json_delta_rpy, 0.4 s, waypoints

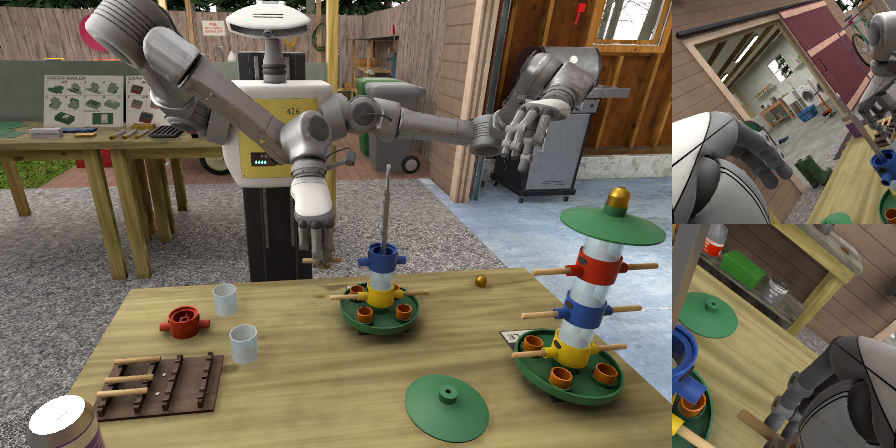R 587 41 149, 0 0 -100, 100 -7 0, 4, tips 17 39 134, 25 59 135, 6 58 135, -11 46 60. L 552 434 312, 29 -40 -87, -51 70 -50, 66, tips 12 -10 134, 25 -92 136, 7 -92 135, -11 -44 72. Base. Camera 1238 -65 513, -89 19 -41, 20 98 1

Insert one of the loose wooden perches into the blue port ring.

{"right": {"position": {"x": 1.4, "y": 27.6, "z": -8.7}, "rotation": {"roll": 0.2, "pitch": -0.1, "yaw": 0.1}, "grip": 0.00, "thumb": {"thumb_x": 0.0, "thumb_y": 18.1, "thumb_z": -6.2}, "index": {"index_x": -1.7, "index_y": -9.1, "index_z": -3.9}, "middle": {"middle_x": -0.5, "middle_y": -8.7, "middle_z": -4.2}, "ring": {"ring_x": 0.0, "ring_y": -0.8, "ring_z": 0.7}}, "left": {"position": {"x": 0.1, "y": -0.3, "z": -0.1}, "grip": 0.64, "thumb": {"thumb_x": 0.1, "thumb_y": -0.1, "thumb_z": 0.0}, "index": {"index_x": 0.0, "index_y": -0.2, "index_z": 0.0}, "middle": {"middle_x": 0.0, "middle_y": -0.2, "middle_z": 0.0}, "ring": {"ring_x": 0.0, "ring_y": 0.0, "ring_z": -0.7}}}
